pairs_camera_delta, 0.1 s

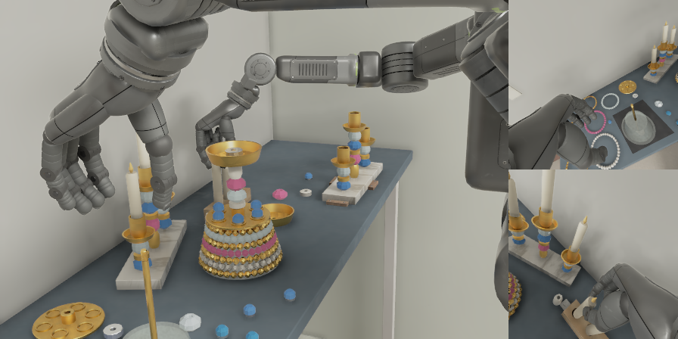R -84 -15 1279, 4 99 13, -100 3 6, 7, tips 15 31 124, 16 60 125, 7 45 63, -10 42 56, -22 42 51. L -112 19 534, 13 87 48, 91 9 -40, 47, tips 15 -16 124, 21 -78 126, 4 -78 125, -12 -78 122, -27 -80 109. Base. Camera 518, -5 -95 -32

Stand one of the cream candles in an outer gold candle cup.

R: position x=+23 y=-24 z=-3 grip=-7 thumb thumb_x=+1 thumb_y=+18 thumb_z=-6 index index_x=+3 index_y=-18 index_z=-7 middle middle_x=+0 middle_y=+0 middle_z=+0 ring ring_x=-1 ring_y=+2 ring_z=-1 little little_x=+0 little_y=+0 little_z=+0 | L: position x=+0 y=+0 z=+0 rotation rx=+0.1 ry=+0.0 rz=+0.1 grip=+1 thumb thumb_x=+0 thumb_y=+0 thumb_z=+0 index index_x=+0 index_y=+0 index_z=+0 middle middle_x=+0 middle_y=+0 middle_z=+0 ring ring_x=+0 ring_y=+0 ring_z=+0 little little_x=+0 little_y=+0 little_z=+0 | base forward=+0 left=+0 turn_left=+0.0
